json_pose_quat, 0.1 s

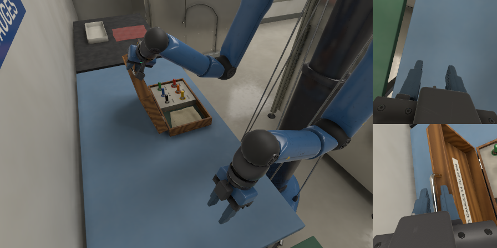R 541 -383 272, 23 -70 -67, -90 10 -42, 22. L 527 215 141, 35 0 -94, 0 -100 0, 42. Base. Camera 716 393 691, -34 -64 -69, -88 48 -1
{"right": {"position": [0.541, -0.383, 0.272], "rotation": [0.128, 0.547, -0.732, 0.385], "gripper": 0.022}, "left": {"position": [0.527, 0.215, 0.141], "rotation": [0.001, -0.984, 0.000, -0.176], "gripper": 0.042}, "base": [0.000, 0.000, 0.000]}

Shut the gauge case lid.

{"right": {"position": [0.542, -0.385, 0.271], "rotation": [0.127, 0.548, -0.731, 0.386]}, "left": {"position": [0.527, 0.216, 0.141]}}
